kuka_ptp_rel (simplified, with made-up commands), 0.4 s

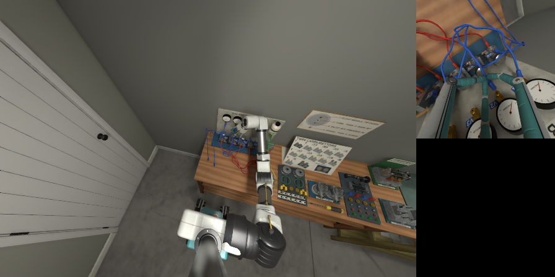R joints 49 10 -19 78 -149 101 172, 696 -45 233, 30 22 -93, 82 45 37, 1, tips 0 -5 198, 11 4 200, -4 1 200. Torso joints 535. Base. Camera 42 11 1184, 49 13 -86, 25 -97 0

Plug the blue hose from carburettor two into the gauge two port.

PTP_REL {A1 0.93, A2 -0.42, A3 -0.01, A4 -2.69, A5 -0.30, A6 -1.41, A7 -0.98}
GRIP(38.4)
